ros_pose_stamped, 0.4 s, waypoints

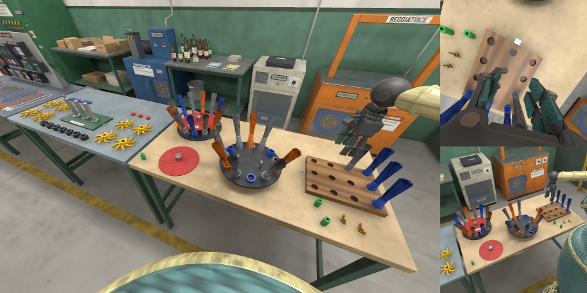R 743 -330 192, 3 4 -100, 100 6 3, 55. Base. Camera 131 23 628, 72 21 -67, 28 -96 0
pose: {position: {x: 0.7427, y: -0.3299, z: 0.1919}, orientation: {x: -0.685, y: -0.728, z: -0.027, w: 0.003}}
gripper: {position: 0.0552}
base: {forward: 0.0000, left: 0.0000, turn_left: 0.000}

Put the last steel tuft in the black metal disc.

pose: {position: {x: 0.7922, y: -0.3971, z: 0.1443}, orientation: {x: -0.701, y: -0.714, z: -0.004, w: 0.000}}
base: {forward: 0.0002, left: 0.0000, turn_left: 0.000}
